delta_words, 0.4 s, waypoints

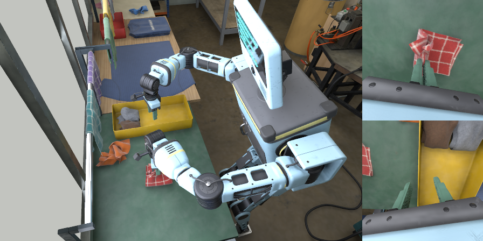R -135 931 871, -1 100 -1, -48 0 88, 50. L -91 997 568, 1 99 -13, -8 13 99, 5. Base. Camera 1086, 1 75 66, 100 -2 0

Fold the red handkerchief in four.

R right 0 L left 2 down 21 away 39 tipnear 5 ccw 1 open 2 B500500500
